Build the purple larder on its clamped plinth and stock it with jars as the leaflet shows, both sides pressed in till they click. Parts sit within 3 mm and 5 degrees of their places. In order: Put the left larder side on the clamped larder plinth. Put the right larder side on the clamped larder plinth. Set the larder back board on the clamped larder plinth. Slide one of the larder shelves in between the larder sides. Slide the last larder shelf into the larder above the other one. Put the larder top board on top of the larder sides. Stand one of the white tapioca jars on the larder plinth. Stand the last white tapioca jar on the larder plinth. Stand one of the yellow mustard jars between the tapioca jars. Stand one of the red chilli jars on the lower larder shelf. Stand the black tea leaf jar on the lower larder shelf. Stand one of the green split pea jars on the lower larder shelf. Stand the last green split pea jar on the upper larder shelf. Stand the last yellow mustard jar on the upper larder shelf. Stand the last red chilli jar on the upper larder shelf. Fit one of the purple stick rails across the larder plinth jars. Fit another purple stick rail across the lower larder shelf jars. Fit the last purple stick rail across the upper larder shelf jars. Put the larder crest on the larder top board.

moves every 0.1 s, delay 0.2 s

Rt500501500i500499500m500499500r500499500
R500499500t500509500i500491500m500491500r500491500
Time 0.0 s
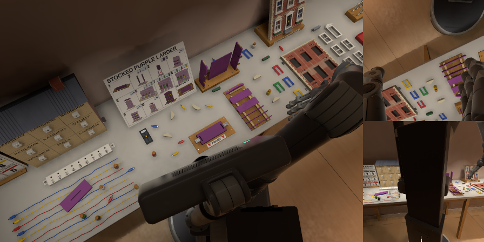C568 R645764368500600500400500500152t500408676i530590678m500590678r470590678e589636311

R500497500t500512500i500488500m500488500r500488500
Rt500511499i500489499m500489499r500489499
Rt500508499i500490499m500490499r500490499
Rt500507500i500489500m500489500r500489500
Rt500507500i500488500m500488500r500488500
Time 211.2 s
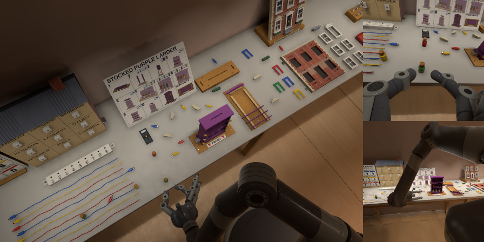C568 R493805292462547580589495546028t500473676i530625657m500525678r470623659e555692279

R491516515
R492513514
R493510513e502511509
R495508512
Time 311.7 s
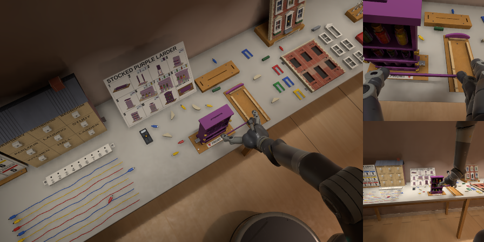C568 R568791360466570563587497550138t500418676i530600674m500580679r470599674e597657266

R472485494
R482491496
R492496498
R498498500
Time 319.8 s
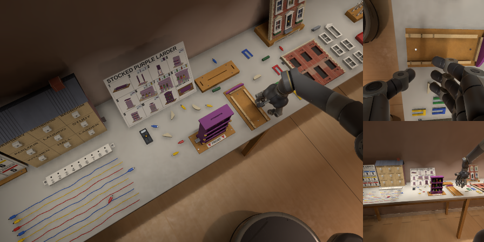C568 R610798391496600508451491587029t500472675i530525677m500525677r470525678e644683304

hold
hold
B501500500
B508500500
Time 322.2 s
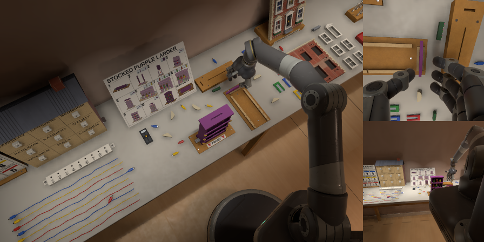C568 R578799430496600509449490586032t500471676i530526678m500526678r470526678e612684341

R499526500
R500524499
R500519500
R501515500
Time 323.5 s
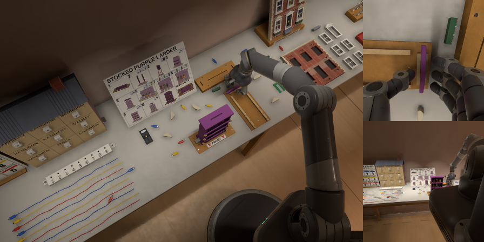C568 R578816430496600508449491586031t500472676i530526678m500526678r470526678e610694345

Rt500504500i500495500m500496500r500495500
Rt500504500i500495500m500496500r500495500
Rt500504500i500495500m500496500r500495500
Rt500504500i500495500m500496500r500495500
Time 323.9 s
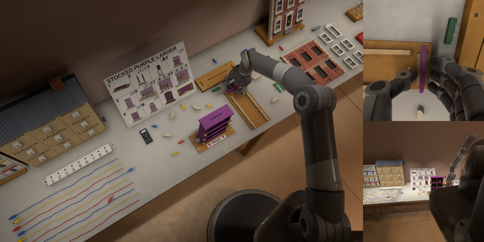C568 R578816430496600508449491586020t500478676i530519678m500521678r470519678e610694345

Rt500504500i500495500m500496500r500495500
Rt500504500i500495500m500496500r500495500
Rt500504500i500495500m500496500r500495500
Rt500499500i500495500m500496500r500495500
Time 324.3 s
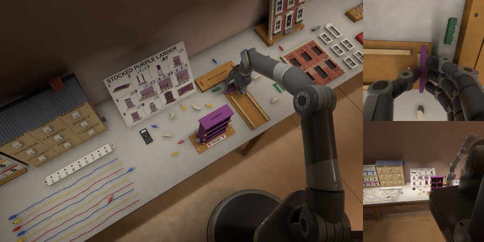C568 R578816430496600508449491586011t500482676i530513678m500516678r470513678e610694345

Rt500499500i500500499m500496501r500500499
Ri500501499m500496500
Rm500495500
Rt500503499i500498500m500499499r500498500
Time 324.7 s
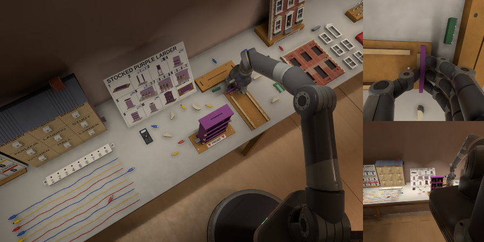C568 R578816430496600508449491586008t500481676i530511678m500512678r470511678e610694345

Rt500508497i500495499m500497498r500495499
Rt500513495i500493498m500495497r500493498
Rt500514494i500493497m500493497r500493497
Rt500513495
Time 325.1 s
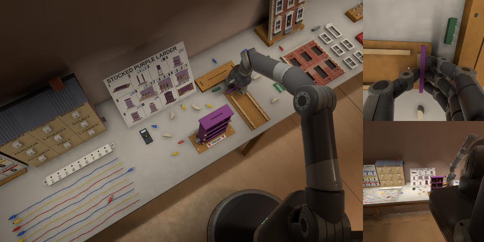C568 R578816429496600508449491586006t500482676i530511678m500511678r470511678e610694345

R500498500i500493497r500493497
R500492500
R500485500
R500483499
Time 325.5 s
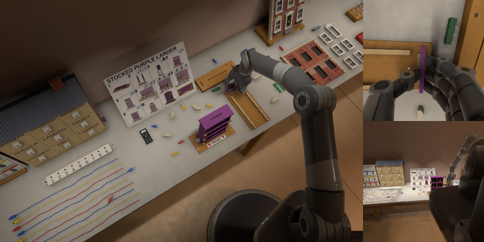C568 R578816430496600508449491586004t500483675i530510678m500510678r470510678e610694345

R500485499
R500491501
hold
hold
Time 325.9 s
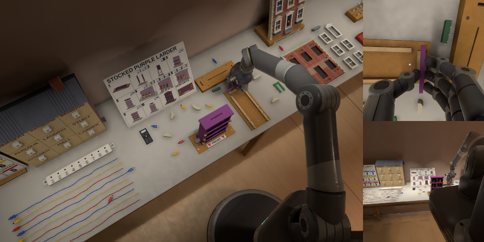C568 R578809429496600509449490586004t500483675i530510678m500510678r470510678e611690344

hold
R496493494
R492484487
R486473479
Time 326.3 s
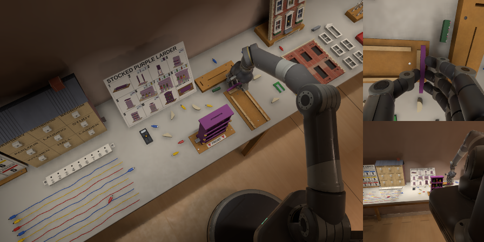C568 R578808430496600508449491586004t500483675i530510678m500510678r470510678e611690344

R482465472500500499500
R478459468e495460477
R476457465499500499500e495461475
R477456464e493462472
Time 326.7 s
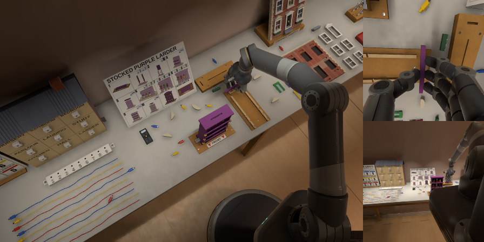C568 R571795419496599509449490586004t500483675i530510678m500510678r470510678e609672335

R477456464499500499500e492465471
R476455465499500498500e492468470
R475455465
R476459464
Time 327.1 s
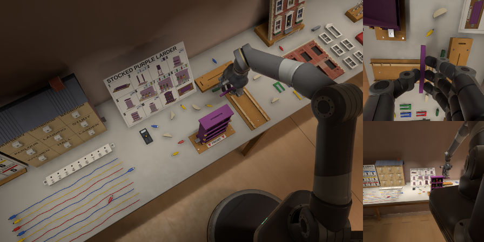C568 R561776404498600510449491586004t500483675i530510678m500510678r470510678e605656322

R477463462499500499500
R479472460
R480483458499500498500
R483495458499500498500
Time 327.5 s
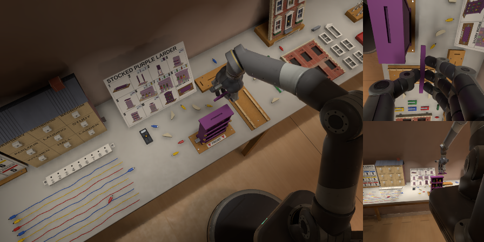C568 R551760390499600510449491586004t500483675i530510678m500510678r470510678e603647311

R486504461499500498500
R491508470
R495507480500500499500
R498504490
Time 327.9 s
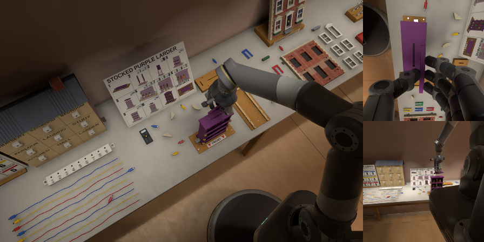C568 R544757372501600509449493586004t500483675i530510678m500510678r470510678e600640300

hold
hold
hold
hold
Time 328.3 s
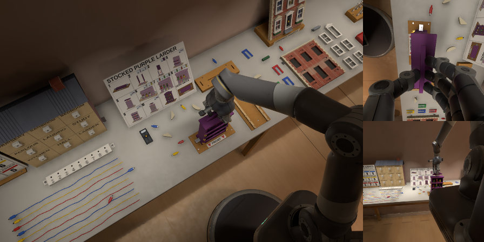C568 R542759366502600510449493586004t500483675i530510678m500510678r470510678e599639298

R500504500
R500508500
R499509501
R499507501
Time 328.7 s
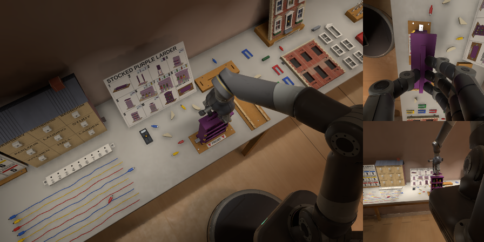C568 R542760366502600509449493586004t500483675i530510678m500510678r470510678e599640299

R499503501
R499501501
R498501500500500501500t500511495i500492497m500495498r500492497
R499502499499500502500
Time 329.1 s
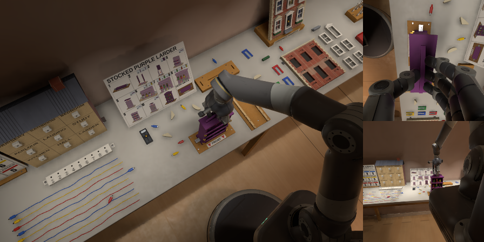C568 R542762367502600509449493586004t500483675i530510678m500510678r470510678e598641300

R501503499498500503500
R502504500498500503500
hold
hold
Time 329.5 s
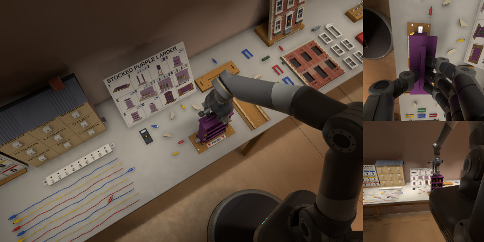C568 R542763367499600507449493586004t500483675i530510678m500510678r470510678e600641301

hold
Rt500509497i500494498m500496499r500494498
Rt500503499i500498499m500499499r500498499
Rt500499500i500501500m500501500r500501500
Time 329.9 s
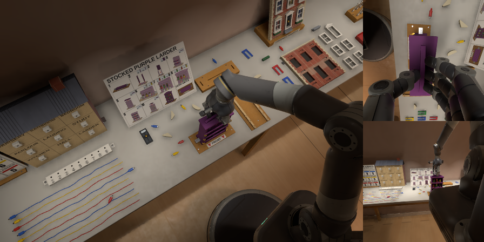C568 R542764367498600507449493586004t500483675i530510678m500510678r470510678e600641301

Rt500498500i500502500m500502500r500502500
Rt500497500i500503500m500503500r500503500
Rt500496500i500504500m500504500r500504500
Rt500488500i500514500m500514500r500514500
Rt500491500
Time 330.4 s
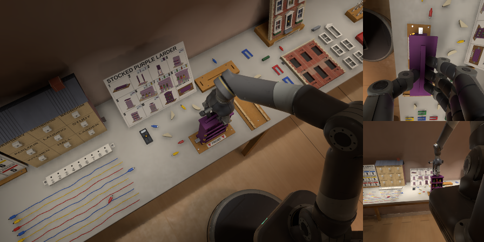C568 R542764367498600507449493586009t500481676i530512678m500512678r470512678e600641301

Rt500494500
hold
R500499500
R500493500
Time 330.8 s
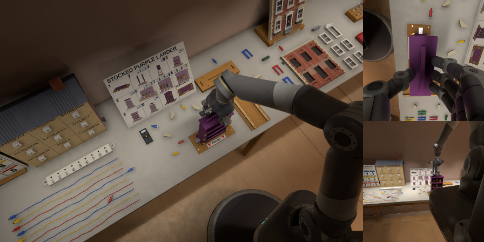C568 R542764367498600507449493586030t500472676i530525678m500525678r470525678e600641301

R500486500
R501480500
R503476498e508494490
R508478493
